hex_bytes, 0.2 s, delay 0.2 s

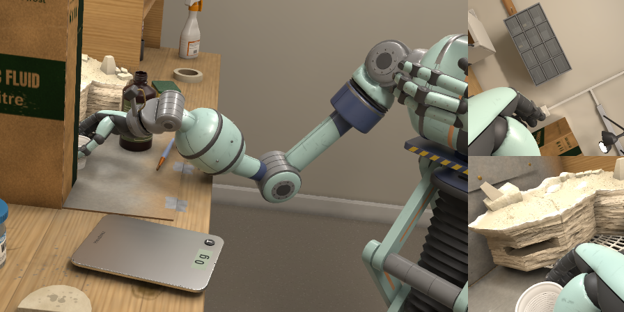R -255 547 1223, -70 64 -32, -41 0 91, 47, tips 15 13 125, 21 74 126, 4 76 125, -12 71 122. L 291 192 815, -54 -17 82, 84 -4 55, 96, tips 15 12 123, 21 -106 124, 4 -106 125, -13 -107 122. Camera 589, 5 39 92, 99 -13 0

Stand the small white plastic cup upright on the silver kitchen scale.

8398027B5800800800B0B8008008008008008008007ED7F4800800800800800800800800800000800800800800800800800800800800800800
